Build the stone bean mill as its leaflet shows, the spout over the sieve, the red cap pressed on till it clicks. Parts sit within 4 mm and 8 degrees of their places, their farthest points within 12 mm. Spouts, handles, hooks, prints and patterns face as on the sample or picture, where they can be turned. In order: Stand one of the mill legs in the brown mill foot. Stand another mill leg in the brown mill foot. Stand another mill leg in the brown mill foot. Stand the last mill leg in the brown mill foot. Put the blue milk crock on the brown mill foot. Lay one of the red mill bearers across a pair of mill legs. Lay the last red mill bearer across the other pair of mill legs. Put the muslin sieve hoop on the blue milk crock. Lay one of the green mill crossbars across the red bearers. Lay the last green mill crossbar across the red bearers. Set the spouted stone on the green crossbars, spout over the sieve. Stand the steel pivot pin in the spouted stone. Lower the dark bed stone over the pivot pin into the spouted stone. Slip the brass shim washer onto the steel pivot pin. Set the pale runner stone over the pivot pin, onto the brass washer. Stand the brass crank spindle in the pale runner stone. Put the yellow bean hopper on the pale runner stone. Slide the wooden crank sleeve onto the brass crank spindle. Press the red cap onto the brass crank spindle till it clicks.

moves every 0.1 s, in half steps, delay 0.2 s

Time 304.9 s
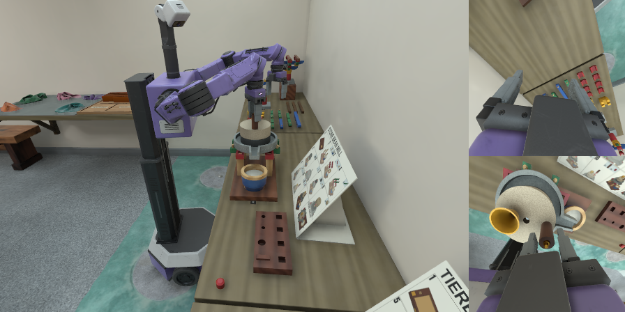C528 R522594502500600500540500409044e470551434 L556593586500600500434500575094e491550642

R496490499
R497476497
R498456496
R502438489
R513436458e499486507
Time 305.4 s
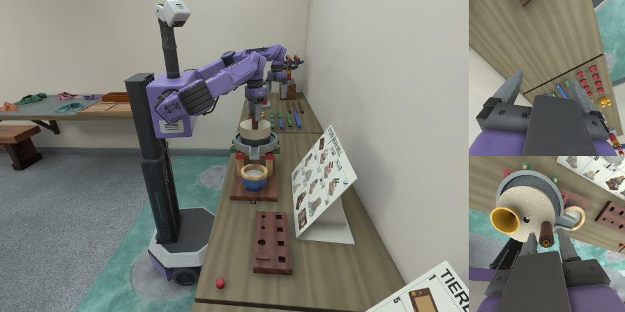C528 R522592502500600500540500409044e470551434 L557593586500600500434500575094e491550642

R527446422500500500496e490500493
R538468386e485520481
R542488363e482530476
R540504350e479538473
R535516346e480542474
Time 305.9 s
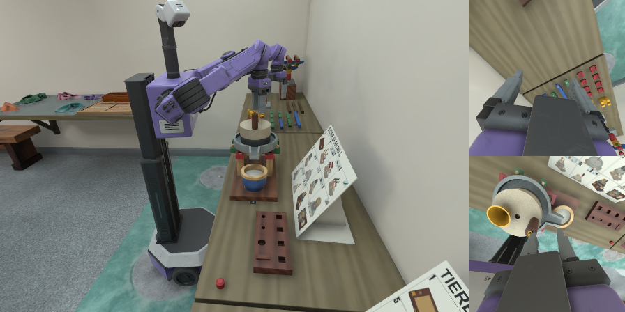C528 R526582491500600501541501409040e466549433 L556593587500600500434500575094e491550642

R528522345e479542476
R520528346e479538479
R511532344e476542479
R505536344
R497538344
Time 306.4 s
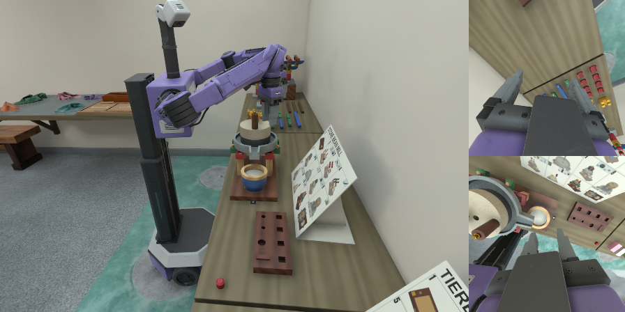C528 R533585462500600501541501409040e459557427 L557593587500600500434500575094e491550642

R489542345
R480544348
R470546350
R462548353
R454550354
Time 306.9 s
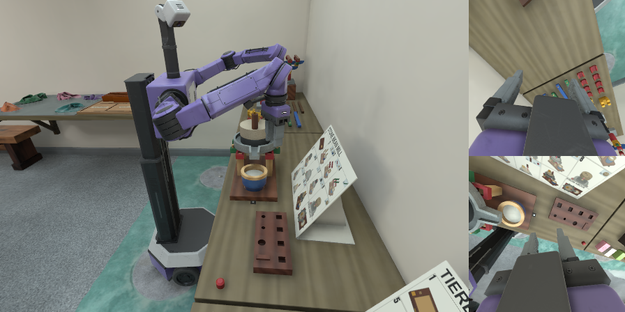C528 R532592433500600501541501409040e452565422 L557593586500600500434500575094e491550642

R445552357
R438554362
R432556366
R425558371
R419560374
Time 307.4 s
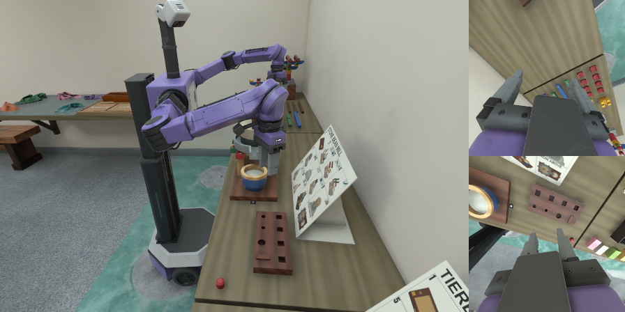C528 R524602406500600501541501409040e443572420 L557593586500600500434500575094e491550642

R414560380
R410562385
R408564390
R404568395
R401574401
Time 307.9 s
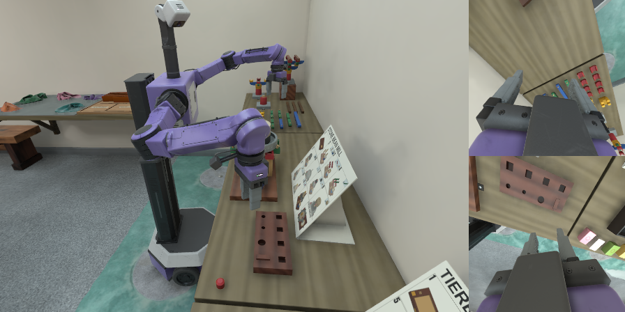C528 R509613382500600501540501409040e434579419 L557593586500600500434500575094e491550642

R401584409
R408596420e479510503
R429614442e487510502
R451630462
R473634482
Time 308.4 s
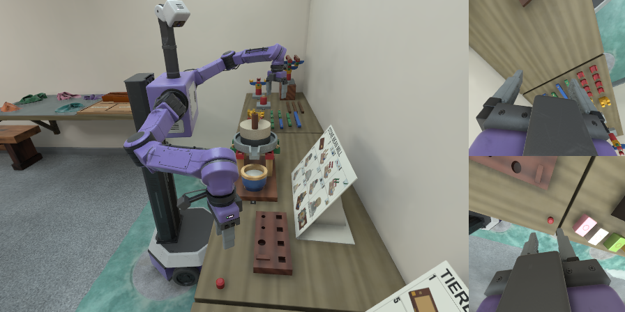C528 R491628364500600501540501409040e427585419 L556593586500600500434500575094e491550642

R488626492
R494600497
R496572502
R497546503
R496526504
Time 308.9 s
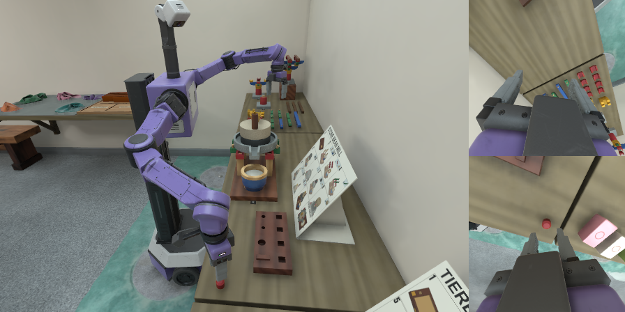C528 R487651360499600500541501409040e426586420 L557593586500600500434500575094e491550642

R497514503
R497506503
hold
hold
hold
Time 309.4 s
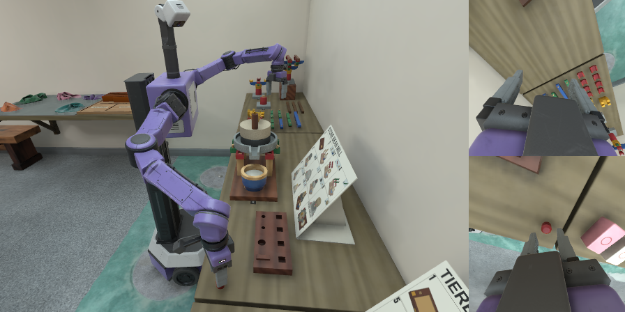C528 R486656360500600500540500409040e426587420 L557593586500600500434500575094e491550642

hold
hold
R497500506
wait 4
R499508504
R499518504
R499530504
